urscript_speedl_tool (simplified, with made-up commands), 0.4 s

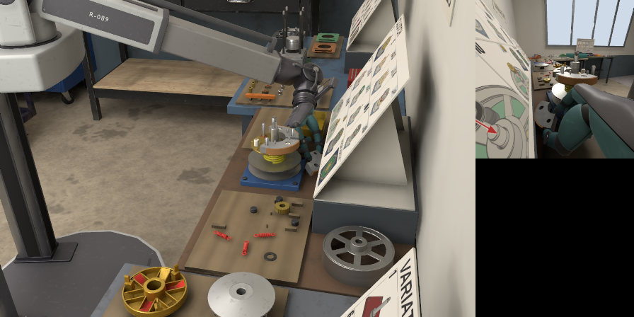R 163 632 1120, 33 75 -58, -74 -17 -65, 11, tips 15 24 122, 15 67 123, 7 33 80, -9 30 73, -17 31 63. Base. Camera 660, -2 50 87, 100 4 0

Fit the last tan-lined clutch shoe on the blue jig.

speedl(in_tool([0.005, 0.001, -0.011, 0.00, 0.00, 0.00]), a=5)
rq_move(255)
set_thumb([0.000, 0.000, 0.000])
set_index([0.000, 0.000, 0.000])
set_middle([0.000, -0.004, -0.015])
set_ring([0.001, -0.003, -0.014])
set_little([-0.002, -0.002, -0.013])
set_base([0.000, 0.000, 0.000])
